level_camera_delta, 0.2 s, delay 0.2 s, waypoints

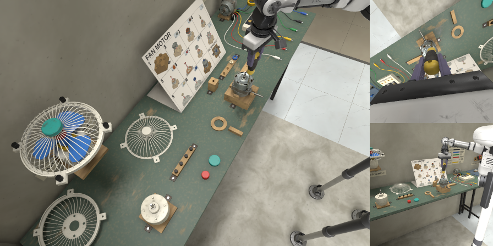R 201 640 614, 0 100 0, -73 1 -68, 31. Base. Camera 913, -5 87 50, 100 6 0

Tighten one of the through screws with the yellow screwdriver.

R500504501501617501490 B500500500
